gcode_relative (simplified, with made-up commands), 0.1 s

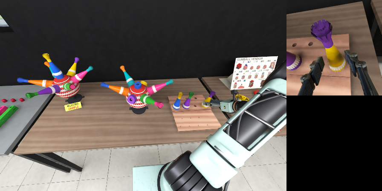R 483 -405 60, 74 19 -65, 25 -97 -1, 58. Base. Camera 1 129 661, 70 -5 -71, -7 -100 0

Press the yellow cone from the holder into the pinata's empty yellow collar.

G91 G1 X0.8 Y-0.4 Z-1.2 A0.0 B0.0 C0.0 S39.7
